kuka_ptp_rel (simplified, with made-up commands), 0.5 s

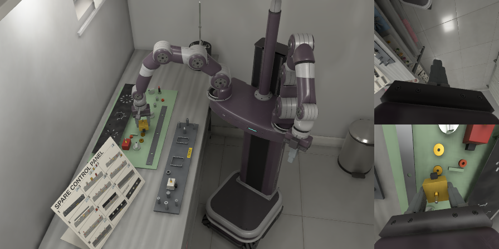R joints 50 43 23 89 -1 25 83, 323 -508 880, -1 0 -100, 74 -68 0, 51. L joints 38 -13 11 130 12 42 -46, 288 330 1143, 22 0 -98, 0 100 0, 0. Torso joints 765. Base. Camera 1307 663 2309, -55 -47 -69, -63 78 -3

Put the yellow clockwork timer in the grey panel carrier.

R: PTP_REL {A1 -17.09, A2 -9.13, A3 5.83, A4 12.39, A5 0.01, A6 -9.18, A7 -11.76}
R: GRIP(41.3)
L: PTP_REL {A1 -0.05, A2 -0.07, A3 -0.01, A4 0.06, A5 -0.02, A6 0.00, A7 0.06}
